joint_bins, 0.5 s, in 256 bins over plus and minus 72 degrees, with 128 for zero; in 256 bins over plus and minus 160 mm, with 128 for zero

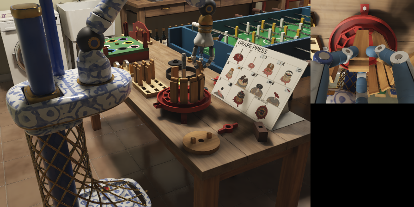R joints 3 35 -17 94 11 58 97, 518 -129 199, -8 2 -100, -51 -86 3, 19, tips 0 -16 146, 13 8 146, -19 9 149. Torso joints 580. Base. Camera -315 -1265 707, 41 79 -45, 88 -48 -4

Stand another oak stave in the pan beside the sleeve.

130 130 128 127 130 129 128 7 128 128 128 128 128 128 128 128 128 128 128 128 128
